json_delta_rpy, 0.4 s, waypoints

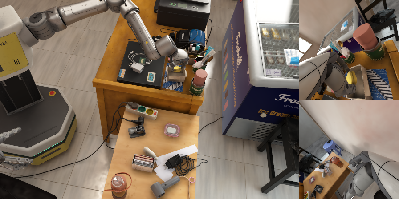R 650 -62 358, -9 81 -58, 91 -17 -38, 104, tips 9 -10 133, 25 112 135, 7 113 135, -11 113 131. L 549 755 209, -14 3 -99, -18 -98 0, 23, tips 14 -23 134, 17 -76 135, 7 -48 68, -11 -47 60. Camera 1209 10 1212, -45 39 -80, 58 81 7

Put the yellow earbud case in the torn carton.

{"right": {"position": {"x": 0.1, "y": 0.3, "z": -0.1}, "rotation": {"roll": 0.1, "pitch": -0.1, "yaw": 0.0}}, "left": {"position": {"x": -1.4, "y": -1.6, "z": -34.1}, "rotation": {"roll": -0.1, "pitch": 0.0, "yaw": -0.8}, "grip": 0.07, "thumb": {"thumb_x": -0.5, "thumb_y": -9.5, "thumb_z": -1.5}, "index": {"index_x": 1.1, "index_y": 9.5, "index_z": -1.6}, "middle": {"middle_x": 0.0, "middle_y": 0.0, "middle_z": -0.1}, "ring": {"ring_x": 0.0, "ring_y": -0.1, "ring_z": 0.0}}}
